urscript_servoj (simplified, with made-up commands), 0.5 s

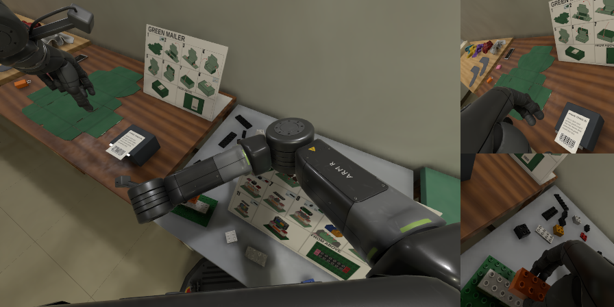R joints 73 -9 -102 99 -136 110 -47, 329 110 92, -2 1 -100, 90 -43 -2, 26, tips 15 26 124, 23 67 125, 6 67 125, -10 43 56, -22 41 51. L joints 88 60 -60 118 63 -105 69, 460 302 362, 0 0 -100, -92 -39 0, 45, tips 15 -17 124, 24 -77 126, 6 -76 125, -10 -40 67, -22 -39 60. Torso joints 294. Base. Camera 86 -2 635, 58 -4 -81, -7 -100 1
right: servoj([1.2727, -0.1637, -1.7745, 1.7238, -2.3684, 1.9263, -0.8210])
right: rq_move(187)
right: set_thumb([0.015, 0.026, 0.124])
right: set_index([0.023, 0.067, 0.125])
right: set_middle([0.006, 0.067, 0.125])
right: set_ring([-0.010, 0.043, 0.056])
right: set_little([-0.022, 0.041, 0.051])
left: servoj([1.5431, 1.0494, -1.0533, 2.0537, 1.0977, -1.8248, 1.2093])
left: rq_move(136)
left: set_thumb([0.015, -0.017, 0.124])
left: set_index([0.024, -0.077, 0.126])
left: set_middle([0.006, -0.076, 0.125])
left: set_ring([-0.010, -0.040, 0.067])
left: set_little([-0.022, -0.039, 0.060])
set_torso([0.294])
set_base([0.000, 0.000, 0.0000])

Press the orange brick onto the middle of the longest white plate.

right: servoj([1.1783, -0.1739, -1.7804, 1.6720, -2.4767, 1.9410, -0.8524])
right: rq_move(227)
right: set_thumb([0.018, 0.056, 0.113])
right: set_index([0.022, 0.050, 0.120])
right: set_middle([0.005, 0.051, 0.119])
right: set_ring([-0.010, 0.042, 0.056])
right: set_little([-0.021, 0.041, 0.051])
left: servoj([1.5450, 1.0474, -1.0527, 2.0537, 1.0986, -1.8274, 1.2102])
left: rq_move(135)
left: set_middle([0.006, -0.077, 0.126])
left: set_little([-0.021, -0.039, 0.060])
set_base([0.000, 0.000, -0.0001])
